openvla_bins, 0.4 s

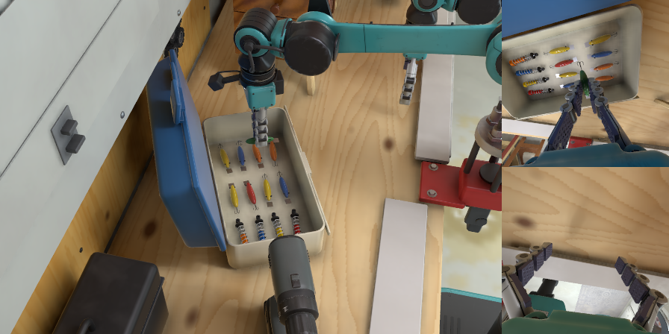R 370 -194 1411, 2 66 75, 24 -74 64, 116. L 19 -66 1221, 3 66 75, -19 -74 65, 13. Camera 1004, -2 -66 -75

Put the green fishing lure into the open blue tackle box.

128 128 128 128 128 128 255 125 128 128 128 128 128 0
